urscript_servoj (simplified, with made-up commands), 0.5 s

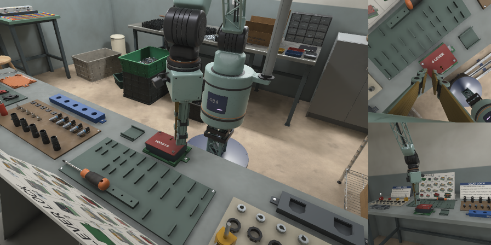R joints -10 33 109 0 38 56, 737 120 934, 0 0 -100, -72 -69 0, 17. Torso joints 69. Base. Camera 1243 420 1386, -72 -41 -56, -52 85 5
servoj([-0.1691, 0.5806, 1.8984, -0.0018, 0.6672, 0.9799])
rq_move(230)
set_torso([0.069])
set_base([0.000, 0.000, 0.0000])

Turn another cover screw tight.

servoj([-0.1656, 0.5873, 1.8827, 0.0049, 0.6714, 0.1977])
set_base([0.000, 0.000, 0.0002])
